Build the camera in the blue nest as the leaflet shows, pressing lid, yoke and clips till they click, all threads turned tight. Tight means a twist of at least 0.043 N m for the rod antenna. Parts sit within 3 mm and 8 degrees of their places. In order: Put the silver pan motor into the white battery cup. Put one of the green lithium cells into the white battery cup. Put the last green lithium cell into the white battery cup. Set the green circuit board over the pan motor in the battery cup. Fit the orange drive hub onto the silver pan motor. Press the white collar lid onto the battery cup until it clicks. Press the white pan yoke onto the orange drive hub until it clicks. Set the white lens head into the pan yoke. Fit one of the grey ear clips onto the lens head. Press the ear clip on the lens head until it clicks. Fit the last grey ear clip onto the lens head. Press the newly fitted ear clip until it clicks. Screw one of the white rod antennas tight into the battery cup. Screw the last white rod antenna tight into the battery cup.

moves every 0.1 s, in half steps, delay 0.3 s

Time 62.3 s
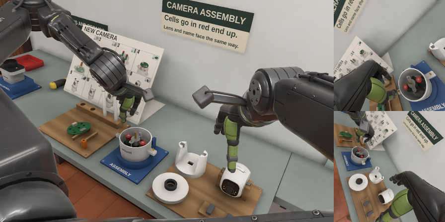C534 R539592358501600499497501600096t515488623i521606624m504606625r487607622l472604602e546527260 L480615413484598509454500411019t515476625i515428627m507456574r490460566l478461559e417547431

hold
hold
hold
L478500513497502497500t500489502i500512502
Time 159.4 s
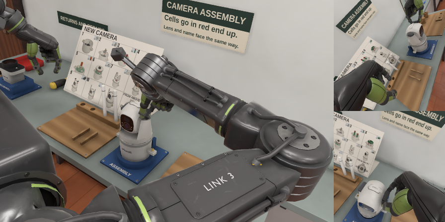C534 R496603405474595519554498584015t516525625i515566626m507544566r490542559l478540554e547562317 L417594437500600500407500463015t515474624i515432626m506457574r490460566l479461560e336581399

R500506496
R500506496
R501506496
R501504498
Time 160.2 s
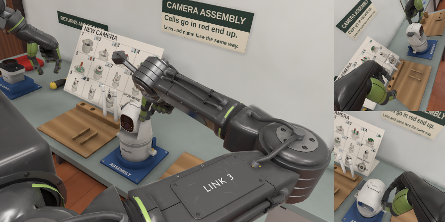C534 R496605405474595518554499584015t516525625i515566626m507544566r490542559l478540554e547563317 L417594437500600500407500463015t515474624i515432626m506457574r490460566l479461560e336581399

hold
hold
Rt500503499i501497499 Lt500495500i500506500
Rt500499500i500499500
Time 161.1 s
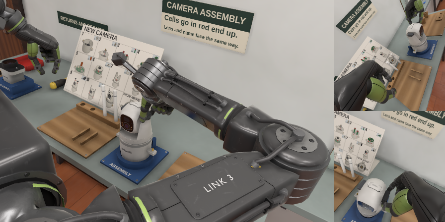C534 R496606405474595518554499584017t515524625i515567626m507544567r490542559l478540554e547564317 L417594437500600500407500463008t515470624i515437626m506457574r490460566l479461560e336581399

Rm499500505r499500503 Lt500499499i500502499
Rm500500505 Lt501495498i501506498m500500499r500500499l500500499
Rm500500502r500500502l500500502 Lt500499500i500501500m501500500r500499500l500499500
Ri500499500m500500502r500500502 Lt500496499i500504499m500500499
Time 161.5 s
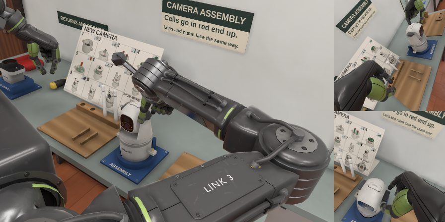C534 R496606405474595518554499584026t515519625i515575626m507544568r490542561l478540555e547564317 L417594437500600500407500463001t515466624i516443626m506457574r490460566l479461560e336581399

Lt501493498i501507497m500500497r500500498l500499498
R503488493500498500500r500499501l501499501 L512498492500498500500t501489497i502511496r500500497l501500497
R510468487498496499500 L535496481500492500500m500500497l501500497
R527462470498490495500r500499501 L563494471500486500500t500499500i500501500m500500497r500500497l501499498
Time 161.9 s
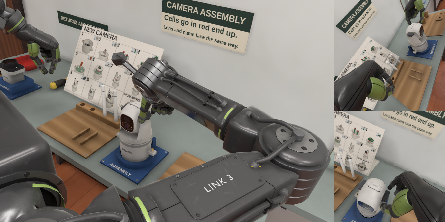C534 R496606405474595518554499584024t515520625i515574626m506544574r490542564l478540559e547564317 L417594437500600500407500463000t515462623i517447625m506456574r490459566l479460559e336581399

R550470444495480490500 L585494464502480501500t500503501i499495501m500500503r500500502l500500502
R565480427494474487500e535482415 L596494458502478501500i499495501r500500502l500501503
R569482422494472487500e532484407 L601492455501478498500t500502501m500500502r500501503
R569482422492472486500e525488407 L600492457501476498500m500500502r500500502
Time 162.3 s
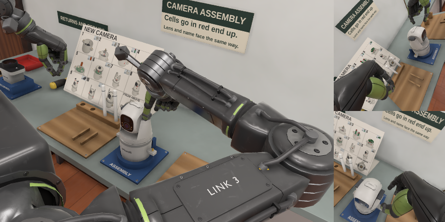C534 R500601400476596515549499587024t515520625i515574626m506544574r490541566l479539559e549561313 L427593433500600499410499456000t515460623i517448624m506456570r490460562l479460556e338577402

R566482423493470484500e519494407 L598494457501476498500m500500501
R566482423495470485500e512498408 L598494457499476497500
R566482423498472484500e506500406 L598492457499476497500
R568482424498472484500e501500408 L598492457501476498500e634420535
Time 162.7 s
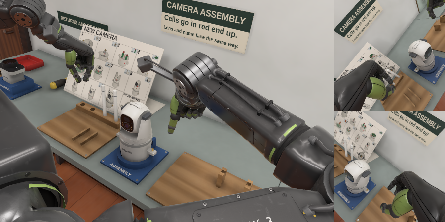C534 R516597383484599506530499595024t515520625i515574626m506544574r490541566l479539559e556558294 L449592424499600500419499442000t515463624i516444625m506457574r490460566l479461559e352561417

R566484423498472484500e495504412 L599494455501478498500e640428520
R556486432499476487500e492506426 L599492455500478500500e643438506
R542488448500482489500e491504445 L599494455498478499500e644450494
R525492469498488493500 L586506460499480497500
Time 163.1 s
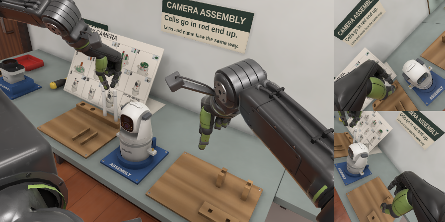C534 R531594367495600501509500600024t515520625i515574626m506544574r490541566l479539559e557558273 L470592415499600500430499428000t515463625i516444625m506457574r490460566l479461559e378544428

R509496488 L567528470501484498500
L541542482500488500500
L516546493
R496496500 L501534498
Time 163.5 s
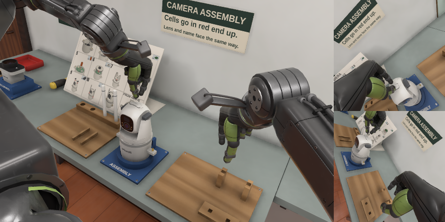C534 R539592357501600500497500600024t515520625i515574626m506544574r490541566l479539559e556559260 L490593406499600500442499418000t515463625i516444625m506457574r490460566l479461559e408533428

L496514499
hold
hold
L498498499
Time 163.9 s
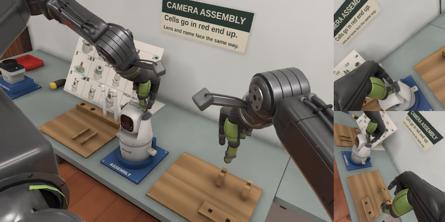C534 R539592357501600500497500600024t515520625i515574626m506544574r490541566l479539559e556559260 L494601405499600499445499416000t515463625i516444625m506457574r490460566l479461559e419536427

hold
hold
R495498502 L495500502
R495498502 L495500502
hold
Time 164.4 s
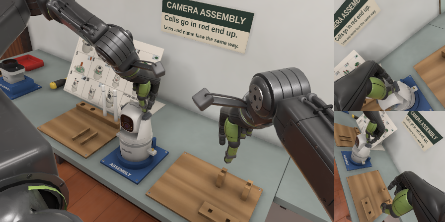C534 R539592357501600500497500600024t515520625i515574626m506544574r490541566l479539559e556559260 L494601405499600499445499416000t515463625i516444625m506457574r490460566l479461559e419536427

L497498501
hold
hold
L498504499501500498500
